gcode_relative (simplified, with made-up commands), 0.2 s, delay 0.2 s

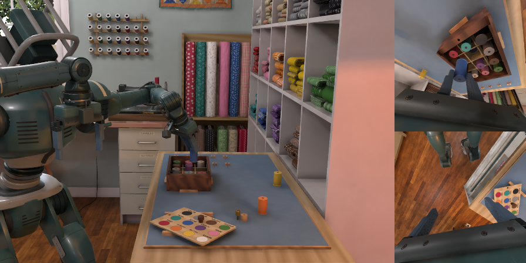R 350 -39 267, 0 0 -100, 0 100 0, 110. L 278 485 158, 6 48 -87, -99 13 0, 29. Base. Camera 1271 -649 560, -63 74 -22, 76 65 1

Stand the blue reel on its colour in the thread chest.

T2 G91 G1 X-7.7 Y3.5 Z-3.6 A0.2 B-0.1 C0.7 S0.4
